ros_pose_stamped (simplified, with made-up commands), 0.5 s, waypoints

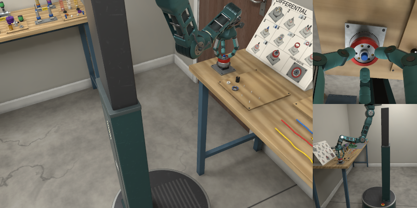R 453 223 79, 0 -1 -100, -34 -94 1, 38, tips 0 -27 152, 24 14 152, -24 14 153. Base. Camera -255 -895 830, 23 75 -63, 94 -35 -6
pose: {position: {x: 0.4526, y: 0.2235, z: 0.0794}, orientation: {x: 0.985, y: -0.173, z: -0.002, w: 0.003}}
gripper: {position: 0.0377}
thumb: {thumb_x: 0.0000, thumb_y: -0.0269, thumb_z: 0.1524}
index: {index_x: 0.0236, index_y: 0.0136, index_z: 0.1524}
middle: {middle_x: -0.0236, middle_y: 0.0136, middle_z: 0.1528}
base: {forward: 0.0000, left: 0.0000, turn_left: 0.000}

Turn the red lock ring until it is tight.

pose: {position: {x: 0.4542, y: 0.2243, z: 0.0686}, orientation: {x: 0.999, y: 0.046, z: 0.000, w: 0.003}}
gripper: {position: 0.0380}
thumb: {thumb_x: 0.0000, thumb_y: -0.0275, thumb_z: 0.1532}
index: {index_x: 0.0244, index_y: 0.0135, index_z: 0.1523}
middle: {middle_x: -0.0236, middle_y: 0.0137, middle_z: 0.1529}
base: {forward: -0.0001, left: 0.0000, turn_left: 0.000}
